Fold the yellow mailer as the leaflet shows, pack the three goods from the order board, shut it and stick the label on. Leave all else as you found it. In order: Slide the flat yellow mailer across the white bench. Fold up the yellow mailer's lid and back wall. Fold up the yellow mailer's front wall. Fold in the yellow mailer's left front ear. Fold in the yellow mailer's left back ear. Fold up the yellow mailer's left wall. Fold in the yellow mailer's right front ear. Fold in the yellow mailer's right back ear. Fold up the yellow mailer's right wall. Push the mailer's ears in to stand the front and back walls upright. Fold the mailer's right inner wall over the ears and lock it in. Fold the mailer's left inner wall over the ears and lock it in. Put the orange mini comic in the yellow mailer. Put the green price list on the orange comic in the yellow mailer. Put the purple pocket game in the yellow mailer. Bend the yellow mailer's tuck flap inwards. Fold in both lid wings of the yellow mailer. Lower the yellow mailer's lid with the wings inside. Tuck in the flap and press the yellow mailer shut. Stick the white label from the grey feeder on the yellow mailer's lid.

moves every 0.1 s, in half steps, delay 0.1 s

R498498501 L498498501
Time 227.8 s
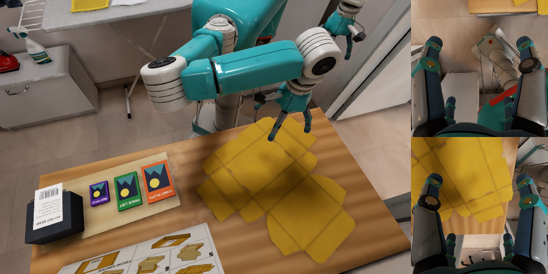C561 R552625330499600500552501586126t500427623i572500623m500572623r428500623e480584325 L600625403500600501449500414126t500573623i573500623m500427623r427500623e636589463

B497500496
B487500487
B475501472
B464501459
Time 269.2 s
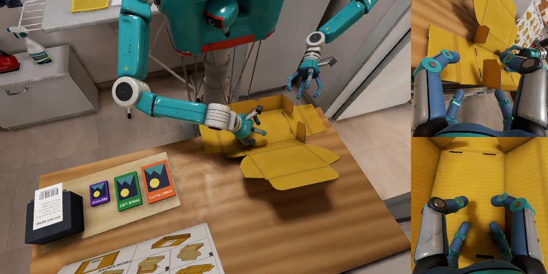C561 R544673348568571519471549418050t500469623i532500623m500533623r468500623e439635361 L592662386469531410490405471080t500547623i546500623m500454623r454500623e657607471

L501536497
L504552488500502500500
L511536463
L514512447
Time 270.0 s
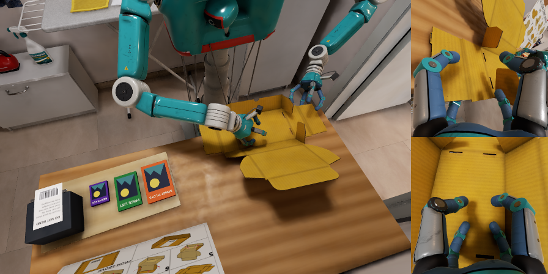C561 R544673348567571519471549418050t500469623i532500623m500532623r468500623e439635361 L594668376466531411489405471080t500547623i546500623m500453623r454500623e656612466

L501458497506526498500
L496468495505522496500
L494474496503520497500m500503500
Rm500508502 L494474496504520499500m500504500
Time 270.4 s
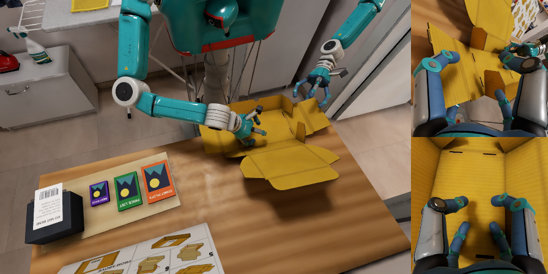C561 R544673348567571519471549418050t500469623i532500623m500532623r468500623e439635361 L594660375451535420482406470083t500547623i546500623m500450623r454500623e658604467

L492478494504520499500m500505500
L491476492505520496500m500506500
L477460489508534491500e489546504
L456438481511552488500m500507500e492526458
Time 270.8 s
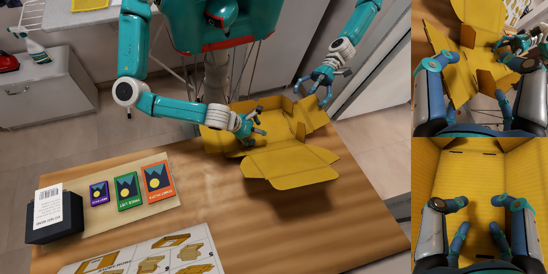C561 R544673348567571519471549418050t500469623i532500623m500532623r468500623e439635361 L592655375440539430475408470083t500547623i546500623m500451623r454500623e657610473

L436440479512556485500e494508420
L423454479509550484500m500507500
L422474482508540487500
Rm500507501 L429486484507532489500
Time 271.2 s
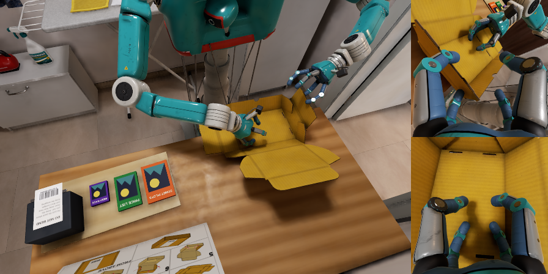C561 R544673348567571519471549418050t500469623i532500623m500532623r468500623e439635361 L577644372423550460455413477080t500547623i546500623m500454623r454500623e655613459

Rr469500500 L452496489504520492500
L475498494
L491478497m500503500
L495454497m500502500
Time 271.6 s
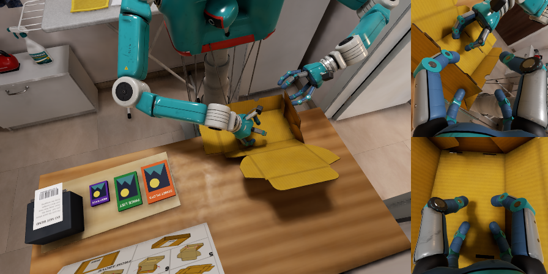C561 R544673348567571519471549418050t500469623i532500623m500532623r468500623e439635361 L569643370422555470449416481078t500547623i546500623m500455623r454500623e652614446

L499442498
R491520505t500496500i503500500m500510501r466500499 L496446495499502498500t500497500i497500500m500505500r503500500
R475474506501504497500t500488500i512500500m500520500r456500495 L473480469489518480500t500488500i488500500m500512500r512500500
R451418510503510491500t500487500i513500500m500524499r452500493 L447522442477538461500t500488500r512500500
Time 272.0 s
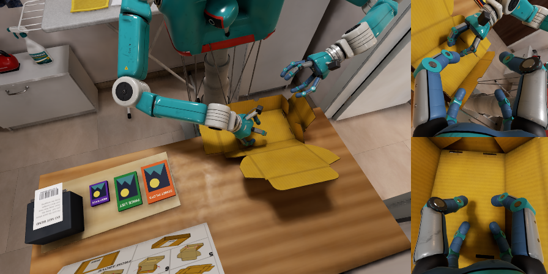C561 R544673348567572519471549418055t500467623i533500623m500535624r465500624e439635361 L568632369422556471447417483073t500545623i545500623m500458623r455500623e653608444

R419394517504512486500t500491500m500511499r463500491 L453564442468548449500t500489500i489500500m500505500r511500500
R391404528504512486500m500499499r508500500 L480592460465550446500t500495500i495500500m500504500r505500500
R374450540502512487500m500493500r526500504 L509608478466550448500i497500499m500504499
R369500544501512485500r528500505 L520608485468546449500t500492498i488500497m500514497r512500497
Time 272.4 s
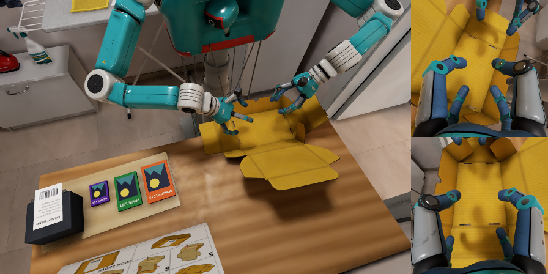C561 R525654352575565514468554422080t500456623i544500623m500549623r432500620e420630364 L561648358438576481422442523053t500533623i534500623m500467623r466500623e643609425

R391558545503510484500r518500502 L516598492478530467500t500497499i496500499m500503499r504500499
R425594542504510486500 L506578500492512488500t500501501i501500501m500498501r500500501
R463574529504508492500 L503566503t500504501
R487528511 L501552502m500496501r497500501
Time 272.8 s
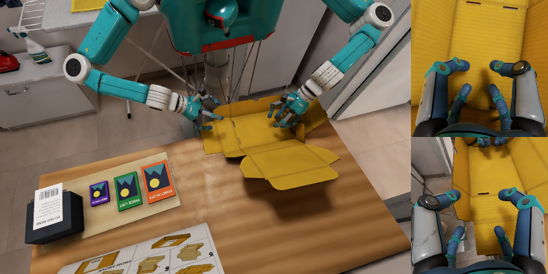C561 R505667361582556509468559426076t500455623i545500623m500545623r454500623e396632384 L564669357450585481419462545046t500530623i530500623m500471623r470500623e638615421

R498504501500500500500 L499532503t500501500
L501520504r497500501
Lm500496502r495500502
R502498499 Lm500495502r493500502
R504498501 Lm500494503r492500503
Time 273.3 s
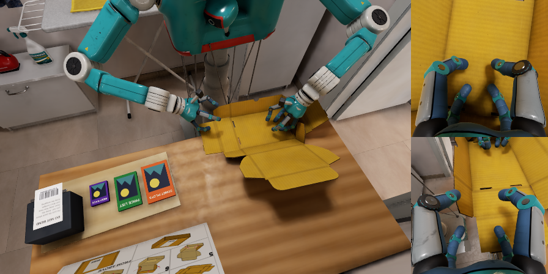C561 R504668361582556508467559426076t500455623i545500623m500545623r455500623e394633387 L564672357450585480419463545047t500532623i532500623m500472621r473500621e637617422

R527498506 L499518504m500493503r491500503
R551498508500498500500 L501520504m500492503r490500504
R550490492500496500500 L501522504m500491504r489500504
R533480472500494500500 Lm500490504r488500504
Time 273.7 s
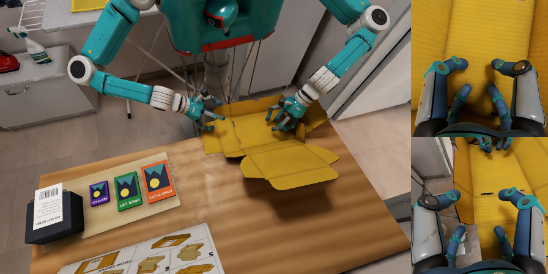C561 R509668362582556509468559426076t500455623i545500623m500545623r455500623e398636384 L564672357451585480419463545047t500532623i532500623m500472621r473500621e637617422

R535470452500490500500 Lm500489504r487500504
R553464444500484500500 Lm500488504r486500504
R576468456500480500500 Lm500487504r485500504
R591476476500480500500 Lr484500505
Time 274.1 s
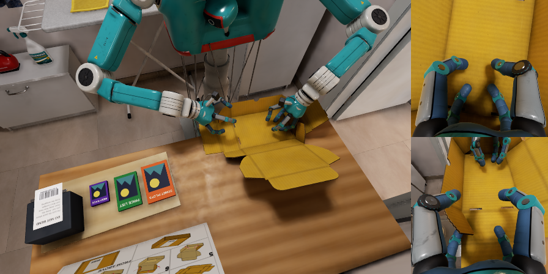C561 R518663354581556515474559423076t500455623i545500623m500545623r454500623e408635374 L564672357451585480418463545047t500532623i532500623m500472622r473500621e637617422

R595492506500478500500r503500500 Lm500486504r483500505
R591506531500474500500 Lm500485504r482500505
R571520548500474500500 Lm500484504r481500504
R547524552500478500500r502500500 Lm500483504r480500504
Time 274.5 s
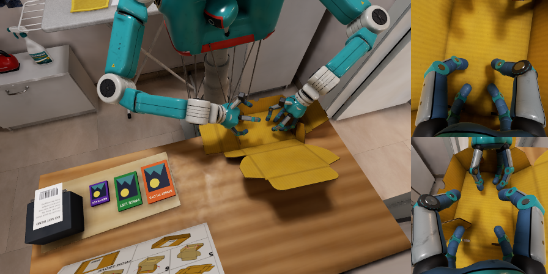C561 R538661355577556529488559420076t500455623i545500623m500545623r455500623e429636365 L564672357451585480419463545046t500532623i532500623m500472622r473500622e637617422

R523520539500488500500 Lm500482504r479500504
R509506520500496500500 Lm500481504r478500504
R498464507r500500499 Lm500480504r477500504
R489420499 Lm500479504r476500504
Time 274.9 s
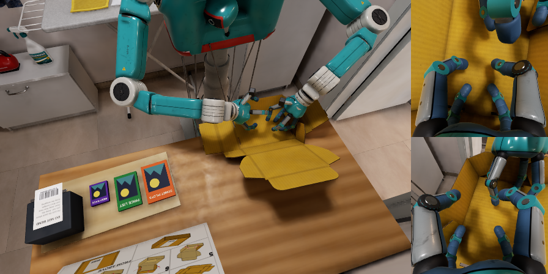C561 R544665364574556537497559419076t500455623i545500623m500545623r457500623e436639365 L564672357451585480419463545047t500532623i532500623m500472622r473500622e637617422

R468402492r499500500 Lr475500504
R440414484 Lm500478504r474500504
R416448463501506497500 Lm500477504r473500504
R402484440501516496500r499500500 Lm500476504r472500504
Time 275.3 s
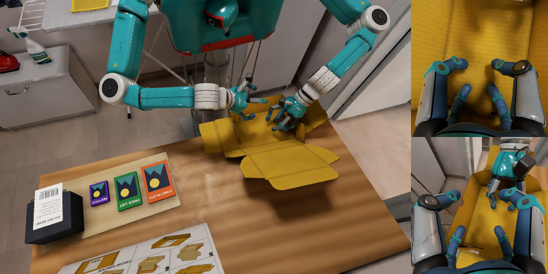C561 R537647362574556537496559419076t500455623i545500623m500545623r456500623e429631361 L564672357451585480419463545047t500532623i532500623m500472622r473500622e637617422

R404514421503522495500 Lm500475503r471500503
R415530410503522495500 L499524504m500475503r470500503
R434550404503522495500 Lm500474503r470500503
R453568404501522496500 Lm500474503r469500503
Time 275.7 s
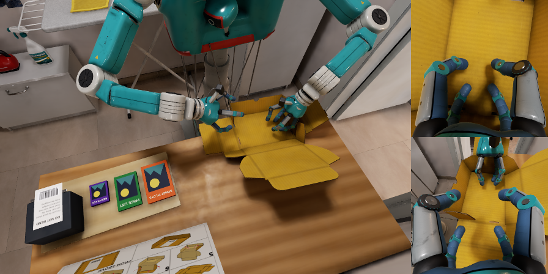C561 R517648347580553527487560421076t500455623i545500623m500545623r455500623e412629367 L564672356451585480419463545047t500532623i532500623m500471623r472500622e637617422

R482588415501522496500 Lm500473502r468500502
R507598432501522496500 Lm500473502
R513568462501514497500 Lm500473502r468500502
R506526485500506500500 Lm500473502r468500502
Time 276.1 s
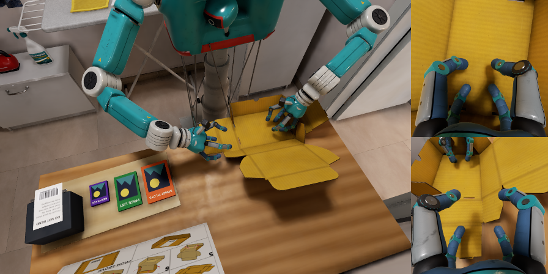C561 R512666329585550514477561424076t500455623i545500623m500545623r455500623e414636371 L564672356451585480419463545049t500532623i532500623m500470623r471500623e637617422

Lr467500501
Lm500472502
Lm500472501r466500501
hold
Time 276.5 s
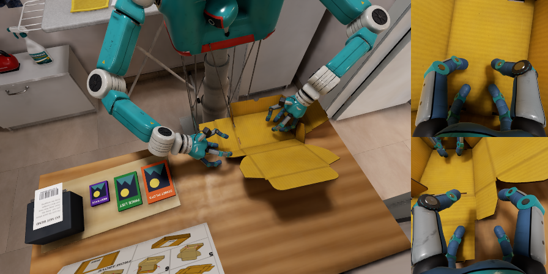C561 R513669328586550512475561425076t500455623i545500623m500545623r455500623e415638372 L564672356451585480419463545049t500532623i532500623m500470623r470500623e637617422

R503500497 Lm500472501
Lr466500501
R503500497
Lr466500500
hold
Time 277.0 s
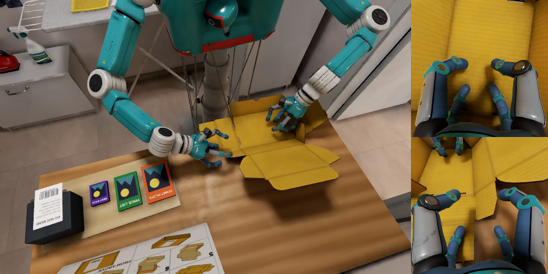C561 R513670327586550512475561425076t500455623i545500623m500545623r455500623e416638372 L564671356451585480419463545050t500532623i532500623m500468623r470500623e637617422

Lr465500500
R516498503 Lm500473501
R543498509
R553492518
R532480527500502500500
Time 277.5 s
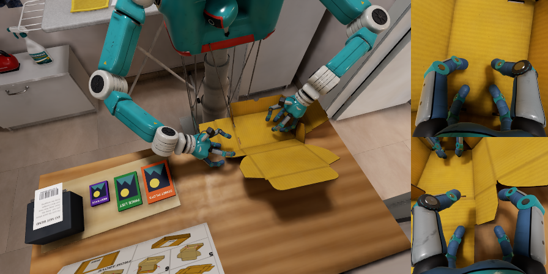C561 R517670328586550512475561425076t500455623i545500623m500545623r455500623e418638371 L564671356451585480419463545051t500532623i532500623m500467623r469500623e637617422

R513466540500504500500 Lm500474501
R514452554501504502500e477494508
R536450562503506501500e492496501
R560460558502508499500m500498500
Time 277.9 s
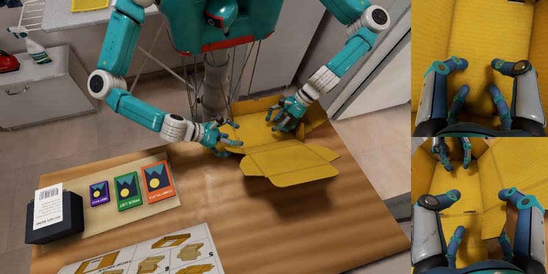C561 R522663336586550510473561425078t500455623i545500623m500546623r455500623e416637371 L564671356451585480419463545052t500532623i532500623m500467623r468500623e637617422

R579478545500510500500 Lm500475501
R592502522500514500500m500497500
R591520501502518499500
R575532483502518499500m500497500
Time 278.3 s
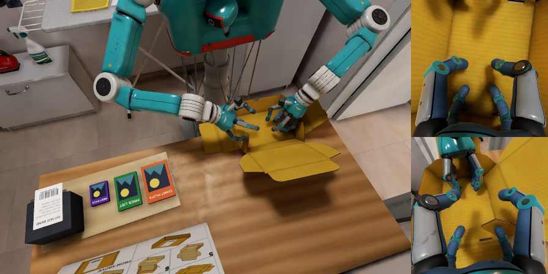C561 R537658345586550503467561428077t500455623i545500623m500546623r455500623e424639368 L564671356451585480419463545052t500532623i532500623m500467623r468500623e637617421

R549532477500512500500 Lm500476502r467500500
R526522483500506500500
R509490490
R497442497
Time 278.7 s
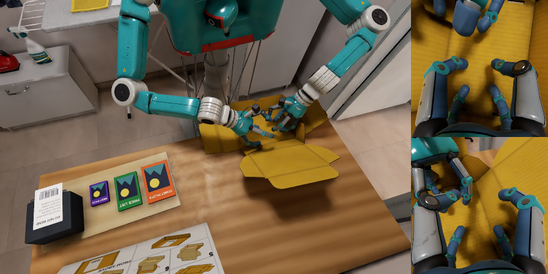C561 R549664342586550496461561431074t500455623i545500623m500543623r455500623e435643369 L564671356451585480419463545052t500532623i532500623m500467623r468500623e637617421

R479408494m500501500 Lm500477502
R454406490
R425428496506512494500t500498500i502500500m500504500r498500500e434486510
R398464517523538482500e405536568
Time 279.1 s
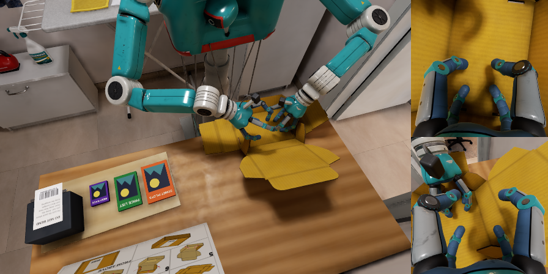C561 R544649341586550495461561431075t500455623i545500623m500543623r455500623e431637364 L564671356451585480419463545052t500532623i532500623m500467623r468500623e637617422

R387496540537558471500e403576625 Lm500478502
R391510558540564468500m500501500e423596667
R407520567538564468500e453592693 Le499508503
R424536574538564468500e486582722 Lr468500501
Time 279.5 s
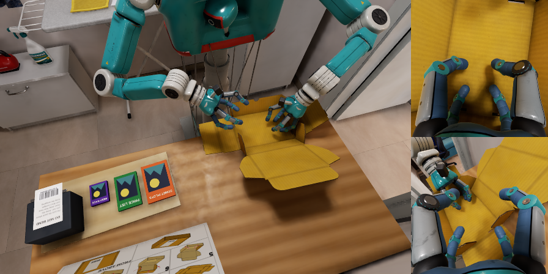C561 R522645348588538472454581463080t500454623i546500623m500546623r454500623e412650388 L564671356451585480419463545052t500532623i532500623m500467623r468500623e637617421

R439550575538562468500
R459562560533556472500 Lm500479502
R476570542530550477500e602512727
R487568530525542481500e623490695
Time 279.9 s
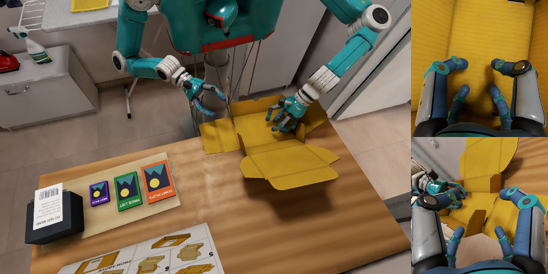C561 R508655362577530443467594505080t500453623i546500623m500546623r454500623e415663436 L564671356451585480419463545052t500532623i532500623m500467623r468500623e637616421

R493542517515526489500e581484614
Lm500480502
hold
hold
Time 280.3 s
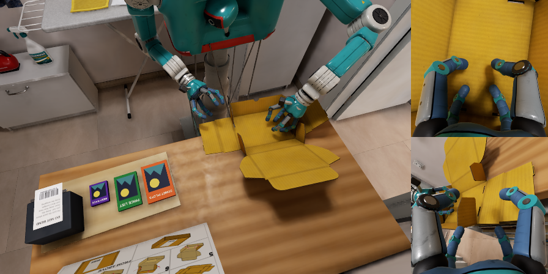C561 R505664367567531432479595522080t500453623i546500623m500546623r454500623e431661462 L564671356451585480419463545052t500532623i532500623m500467623r468500623e637616421

R502530499e506494513
R501556496500502500500e515492518 Lr469500501
R506544473e533506497 Lm500481503
R511516450e550520473
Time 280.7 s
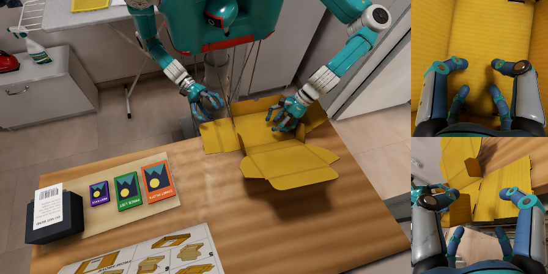C561 R505670366567531432479595522080t500453623i546500623m500546623r454500623e433660464 L564671356451585480419463545052t500532623i532500623m500467623r468500623e637616421

R513498449
R508488468501498502500
R501470485501486504500
R498450494504472505500 Lm500482502
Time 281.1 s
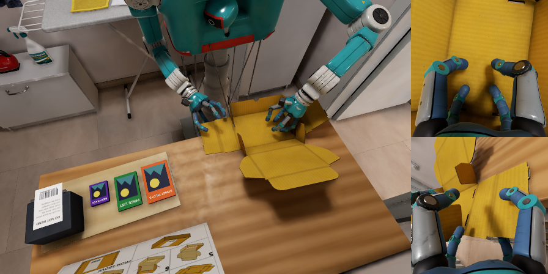C561 R507671358567531433478595522080t500453623i546500623m500546623r454500623e440664458 L564671356451585479418463545052t500532623i532500623m500467623r468500623e637616421

R506434498505456509500
R520426502506444511500
R540426506507438515500m500497500e450500321
R556430509508438518500m500496500e480486308 Lr470500501
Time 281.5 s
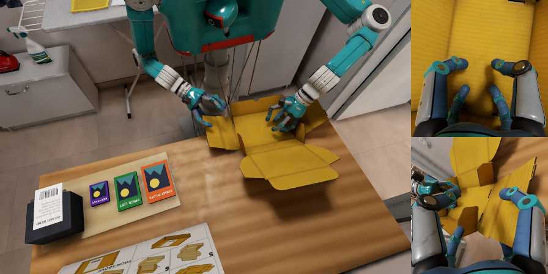C561 R509659358582537456467593517083t500453623i546500623m500550623r454500623e429667436 L564671356451585479418463545052t500532623i532500623m500467623r468500623e637616421

R569442511505444521500m500495500e518476327 Lm500483502
R577458514502452518500m500494500e548472359
R577474516501460516500e557474394
R570488514502468512500m500494500
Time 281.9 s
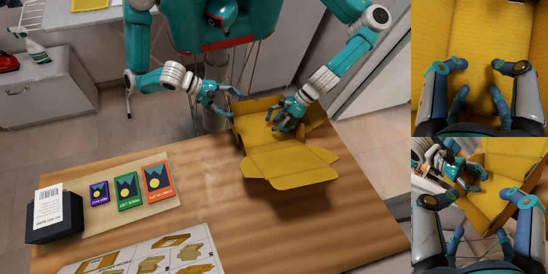C561 R523647361587549493451587503083t500453623i546500623m500549623r454500623e431663400 L564671356451585480418463545052t500532623i532500623m500467623r468500623e637616421

R549494509500482506500m500494500
R527494504m500494500
R511476501 Lm500484503
R504454501
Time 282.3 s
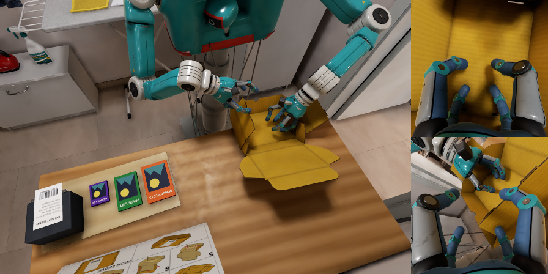C561 R533645364583555506445584496080t500453623i546500623m500547623r454500623e439659389 L564671356451585480418463545052t500532623i532500623m500467623r468500623e637616421

R502444499500500500500
R503448491499498498500t500504500i496500500m500496500r504500500 Lr471500502
R510472448489488480500t500506499i491500499m500491499r509500499e507490483 Lm500485502
R517502401477476463500t500515498i479500497m500480496r521500497e501498496
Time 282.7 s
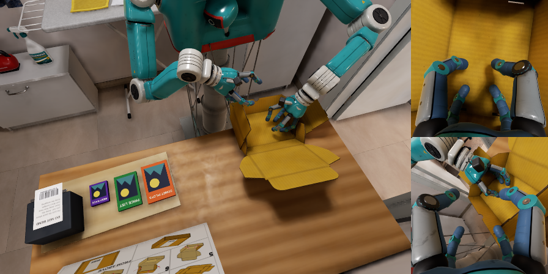C561 R534635363584554506446584495075t500454623i546500623m500543623r454500623e442656383 L564671356451585479418463545051t500532623i532500623m500467623r468500623e637616421

R521528379472470455500t500523495i468500491m500471491r532500491e508498497
R521542381470472455500t500497501i505500501m500508501r495500501e524492490
R519552399471476459500e537490485
R515558413475478462500e545484476 Lm500486502
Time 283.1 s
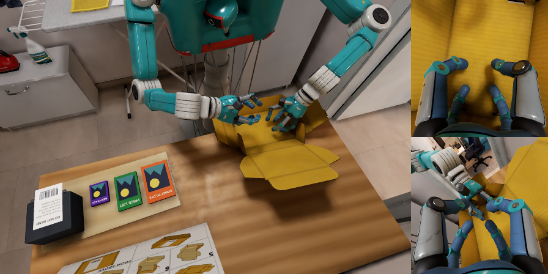C561 R538639342594530517475593471038t500471621i523500619m500522619r477500619e445655381 L564671356451585480418463545051t500532623i532500623m500467623r468500623e637616421

R511550433480482471500e544480473
R507526464489492485500e526486483
R503508491
R499500498498500501500
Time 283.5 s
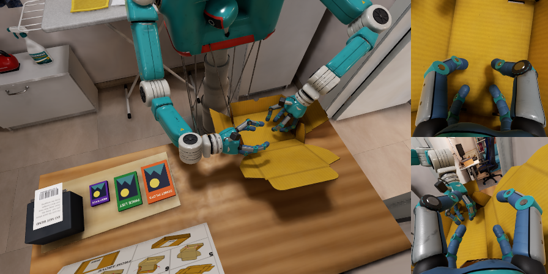C561 R540648329596513526500590457071t500458623i542500623m500542623r458500623e453651376 L564671356451585480419463545051t500532623i532500623m500467623r468500623e637616421

hold
Lm500487502
R499504504
R498512518
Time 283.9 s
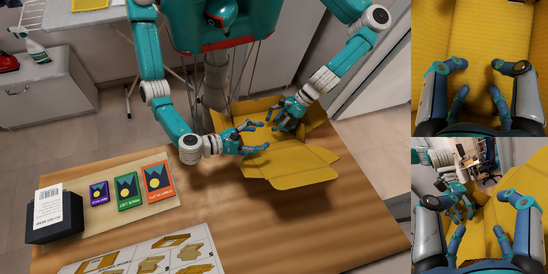C561 R540648329596513526500590456071t500458623i542500623m500543623r458500623e453651376 L564671356451585480419463545051t500532623i532500623m500467623r468500623e637616421

R497516528
R496510537500498500500
R494502540 Lm500488502
R494500538
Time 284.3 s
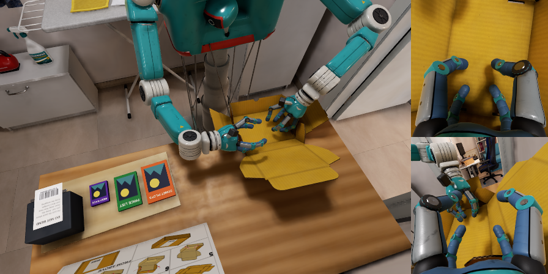C561 R539651334596513526500590456071t500458623i542500623m500543623r458500623e451654380 L564671356451585480419463545051t500532623i532500623m500467623r468500623e637616421

R494500534
R496502531
R496506531
R496510531 Lm500489502
